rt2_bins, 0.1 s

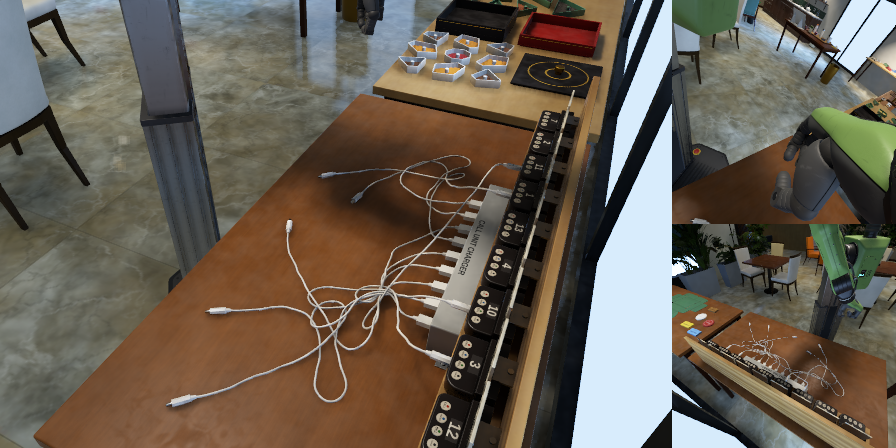R 313 -167 1126, -15 -1 -99, 9 100 -2, 7, tips 17 31 106, 18 63 108, 6 43 74, -10 40 66. Base. Camera 5 -1206 1536, 18 74 -65, 97 -23 1

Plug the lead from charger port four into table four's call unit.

0 128 128 128 128 128 128 237 128 128 128 128 128 128 128 128 128 128 128 128 127 128 128
